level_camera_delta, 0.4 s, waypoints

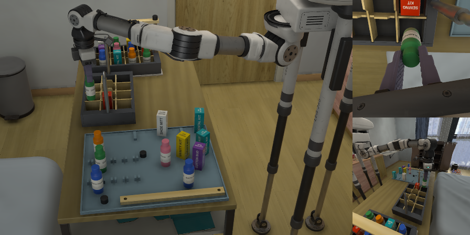R -305 781 1348, 0 100 0, 36 0 -93, 23. Base. Camera 959, 0 58 82, 100 0 0

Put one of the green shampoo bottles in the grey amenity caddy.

R499524502500499500497 B500500500
